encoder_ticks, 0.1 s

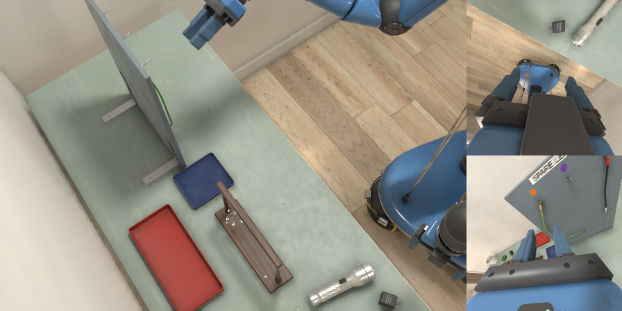R joints 62 23 98 47 -71 162, 502 -670 383, 90 -20 -39, -36 -85 -39, 36. L joints -26 25 82 0 -107 26, 532 -4 182, 0 0 -100, 0 -100 0, 94. Torso joints 797. Base. Camera 969 -58 1338, -28 -34 -90, -63 77 -9
2749,2306,3162,2587,1238,3886,36,1753,2334,2978,2048,832,2343,94,797,0,0,2048

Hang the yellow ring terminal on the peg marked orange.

done
